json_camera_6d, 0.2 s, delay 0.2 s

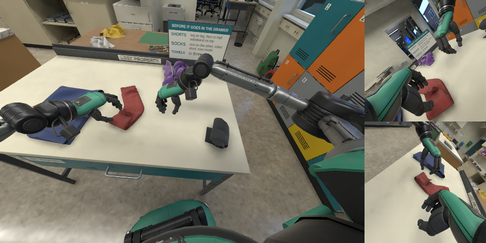R -55 -44 495, -5 62 78, -98 -18 8, 28, tips 15 25 124, 21 68 126, 4 68 126, -13 69 122, -27 70 109. L -265 -34 475, 14 30 94, -47 86 -20, 40, tips 15 -19 124, 21 -74 125, 4 -74 125, -13 -75 122, -28 -77 109. Base. Head -17 41. Camera 1226, 6 -61 -79
{"right": {"position": [-0.055, -0.044, 0.495], "rotation": [-0.189, 0.764, -0.617, -0.981, -0.180, 0.078], "gripper": 0.028, "thumb": [0.015, 0.025, 0.124], "index": [0.021, 0.068, 0.126], "middle": [0.004, 0.068, 0.126], "ring": [-0.013, 0.069, 0.122], "little": [-0.027, 0.070, 0.109]}, "left": {"position": [-0.265, -0.034, 0.475], "rotation": [0.872, 0.414, -0.261, -0.468, 0.861, -0.198], "gripper": 0.040, "thumb": [0.015, -0.019, 0.124], "index": [0.021, -0.074, 0.125], "middle": [0.004, -0.074, 0.125], "ring": [-0.013, -0.075, 0.122], "little": [-0.028, -0.077, 0.109]}, "base": [0.000, 0.000, 0.000], "head": [-0.300, 0.720]}

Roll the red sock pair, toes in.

{"right": {"position": [-0.055, -0.044, 0.496], "rotation": [-0.190, 0.764, -0.617, -0.981, -0.180, 0.078], "gripper": 0.028, "thumb": [0.015, 0.026, 0.125], "index": [0.021, 0.068, 0.126], "middle": [0.004, 0.068, 0.126], "ring": [-0.012, 0.068, 0.122], "little": [-0.027, 0.070, 0.109]}, "left": {"position": [-0.274, -0.022, 0.465], "rotation": [0.872, 0.413, -0.262, -0.471, 0.854, -0.222], "gripper": 0.040, "thumb": [0.015, -0.019, 0.124], "index": [0.021, -0.074, 0.125], "middle": [0.004, -0.074, 0.125], "ring": [-0.013, -0.075, 0.122], "little": [-0.028, -0.077, 0.109]}, "base": [0.000, 0.000, 0.000], "head": [-0.299, 0.720]}
